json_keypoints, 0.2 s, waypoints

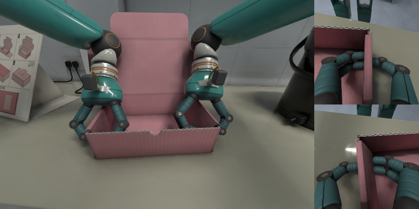R 410 -102 22, -55 8 -83, -1 99 10, 27, tips 0 -23 126, 12 20 127, -12 21 128. L 391 127 17, -60 0 -80, -4 100 4, 4, tips 0 10 127, 12 -11 129, -12 -11 130. Base. Head 0 27. Camera 199 0 214, 89 0 -46, 0 -100 0
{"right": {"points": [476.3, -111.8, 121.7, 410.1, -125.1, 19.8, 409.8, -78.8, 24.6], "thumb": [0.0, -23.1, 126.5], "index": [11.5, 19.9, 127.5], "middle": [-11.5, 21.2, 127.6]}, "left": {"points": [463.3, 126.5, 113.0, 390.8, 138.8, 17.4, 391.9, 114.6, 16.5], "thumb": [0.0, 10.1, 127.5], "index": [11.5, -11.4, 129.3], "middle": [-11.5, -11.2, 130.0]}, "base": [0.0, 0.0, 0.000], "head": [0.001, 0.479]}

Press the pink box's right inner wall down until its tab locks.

{"right": {"points": [477.2, -112.5, 113.3, 410.0, -115.8, 13.2, 409.7, -92.4, 15.4], "thumb": [0.0, -8.1, 121.5], "index": [11.5, 9.9, 124.4], "middle": [-11.5, 11.2, 124.6]}, "left": {"points": [463.3, 126.0, 109.1, 390.9, 136.7, 13.5, 391.8, 116.7, 12.7], "thumb": [0.0, -5.0, 116.5], "index": [11.5, 1.0, 122.8], "middle": [-11.5, 2.2, 122.5]}, "base": [0.1, 0.1, 0.000]}
